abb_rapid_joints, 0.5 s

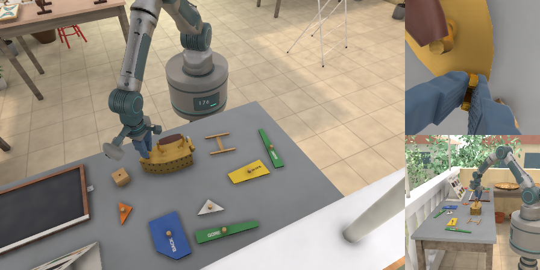R joints 37 38 93 0 49 89, 503 -360 105, 0 0 -100, 80 -60 0, 7. Torso joints 151. Base. Camera 1075 -297 793, -64 18 -75, 32 95 -4
MoveAbsJ [37.3,38.2,92.9,0.2,48.6,89.2], vmax, fine, tool0;
g_MoveTo 6.7;
Set_torso [151.0];
Set_base [0.0,0.0,0.0];

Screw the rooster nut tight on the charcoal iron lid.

MoveAbsJ [37.5,38.4,92.7,-0.2,49.4,153.6], vmax, fine, tool0;
g_MoveTo 22.8;
